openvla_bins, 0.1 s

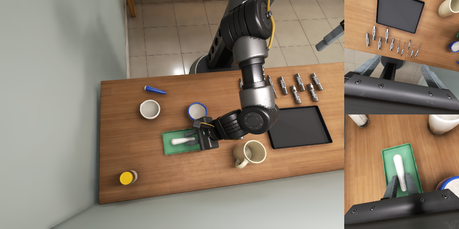R 65 99 630, -59 33 74, -16 -94 30, 24. L 474 -198 445, -5 31 95, -99 10 -9, 110. Camera 647, 5 -31 -95

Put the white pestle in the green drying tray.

130 126 123 128 128 128 73 128 128 128 128 128 128 255
